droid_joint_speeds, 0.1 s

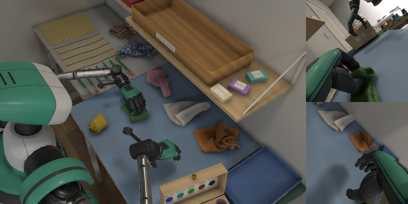R joints 70 78 -52 141 61 -77 55, 441 -208 128, 1 0 -100, 99 11 1, 60, tips 15 9 124, 21 84 125, 4 84 125, -13 85 121, -27 87 109. L joints 56 47 -50 84 134 -67 -86, 514 101 39, -3 -60 -80, 4 79 -61, 11, tips 15 -35 123, 21 -61 125, 4 -62 125, -13 -57 121, -28 -59 109. Torso joints 170. Base. Camera 79 -652 1092, 38 54 -75, 82 -57 1

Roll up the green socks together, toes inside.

[0.00, 0.01, 0.00, 0.00, 0.00, 0.01, 0.00, 0.38, 0.000, 0.000, 0.000, 0.000, 0.000, 0.000, 0.000, 0.000, 0.000, 0.000, 0.000, 0.000, 0.000, 0.000, 0.000, -0.22, -0.13, 0.19, -0.25, 0.31, -0.15, -0.32, 1.00, 0.000, 0.000, 0.000, 0.000, 0.000, 0.000, 0.000, 0.000, 0.000, 0.000, 0.000, 0.000, 0.000, 0.000, 0.000, 0.000, 0.000, 0.000, 0.00]
